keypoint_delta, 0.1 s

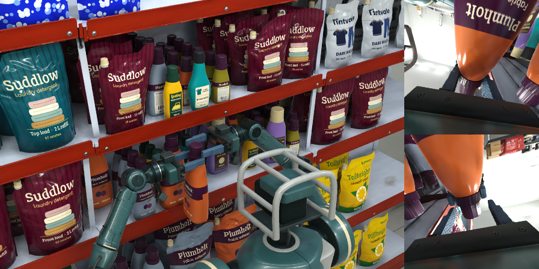R -11 806 1427, -81 -1 -59, 59 1 -81, 73. L -15 839 1426, 85 -5 52, -52 0 86, 49. Base. Camera 2121, 0 47 88, 100 0 0

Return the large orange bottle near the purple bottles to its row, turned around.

R514500510500503502498501501 L487498489501496495493496512
